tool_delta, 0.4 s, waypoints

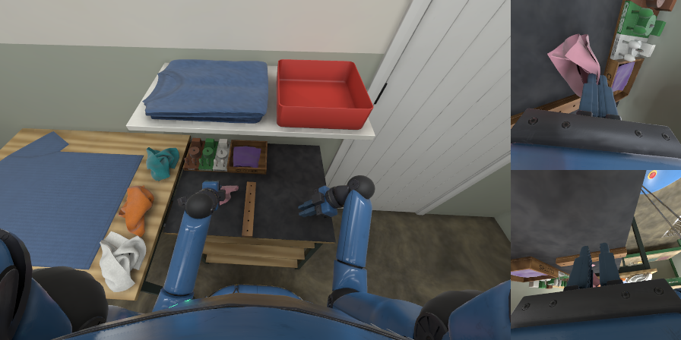R 177 705 318, -60 80 3, -5 0 -100, 15. L -146 685 401, 3 73 68, 4 -68 73, 4. Head 3 54. Camera 794, 0 81 58, 100 0 0

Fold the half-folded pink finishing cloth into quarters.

L497527501491500500496 E501500
